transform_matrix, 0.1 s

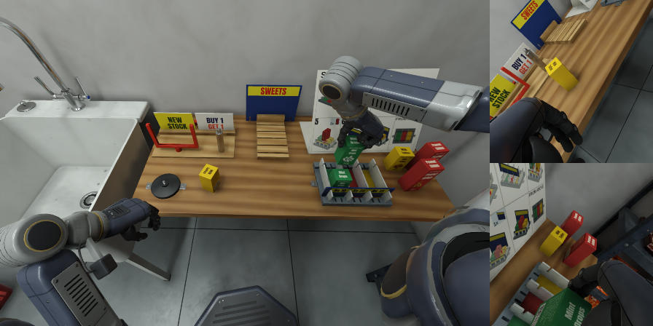R 466 -388 182, 0 0 -100, -17 -98 0, 45, tips 15 16 124, 24 75 125, 6 76 126, -10 42 56, -22 42 51. L 333 200 102, 0 0 -100, -77 64 0, 14, tips 15 -32 124, 24 -61 126, 7 -60 125, -10 -40 66, -22 -40 59. Base. Camera 108 -13 615, 61 -10 -78, -16 -99 0
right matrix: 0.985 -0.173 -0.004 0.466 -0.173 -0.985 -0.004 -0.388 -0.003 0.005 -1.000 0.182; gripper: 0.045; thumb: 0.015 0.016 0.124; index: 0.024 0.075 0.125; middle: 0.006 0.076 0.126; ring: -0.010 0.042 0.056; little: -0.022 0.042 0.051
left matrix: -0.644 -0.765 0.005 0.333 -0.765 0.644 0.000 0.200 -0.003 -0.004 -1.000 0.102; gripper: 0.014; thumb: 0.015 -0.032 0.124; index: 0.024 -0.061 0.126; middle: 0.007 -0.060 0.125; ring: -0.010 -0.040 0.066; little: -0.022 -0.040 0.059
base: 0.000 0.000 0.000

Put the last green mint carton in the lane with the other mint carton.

right matrix: 0.984 -0.177 -0.001 0.475 -0.177 -0.984 -0.004 -0.382 -0.001 0.004 -1.000 0.177; gripper: 0.030; thumb: 0.015 0.028 0.123; index: 0.024 0.069 0.125; middle: 0.006 0.069 0.124; ring: -0.011 0.042 0.057
left matrix: -0.644 -0.765 0.005 0.332 -0.765 0.644 0.000 0.200 -0.003 -0.004 -1.000 0.102; ring: -0.010 -0.040 0.065; little: -0.021 -0.040 0.059
